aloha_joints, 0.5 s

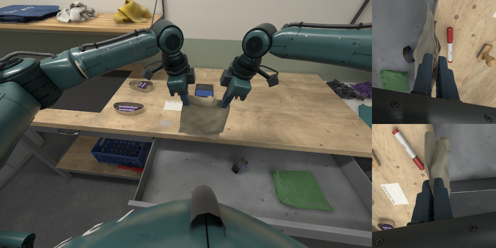R joints 105 29 -104 89 103 -70 -34, 527 -81 867, 13 20 -97, -99 -1 -13, 3. L joints 88 25 -80 86 86 -85 -30, 527 49 869, 13 -20 -97, 99 -1 14, 7. Torso joints 502. Base. Head 6 46. Camera 110 8 1185, 69 7 -72, 10 -100 0
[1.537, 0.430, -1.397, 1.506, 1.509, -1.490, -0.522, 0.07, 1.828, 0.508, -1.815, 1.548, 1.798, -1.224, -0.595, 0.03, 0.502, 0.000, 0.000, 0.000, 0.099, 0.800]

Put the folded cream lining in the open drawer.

[1.382, 0.449, -1.459, 1.532, 1.407, -1.368, -0.517, 0.06, 1.687, 0.496, -1.891, 1.567, 1.695, -1.090, -0.561, 0.00, 0.503, 0.000, 0.000, 0.000, 0.098, 0.798]
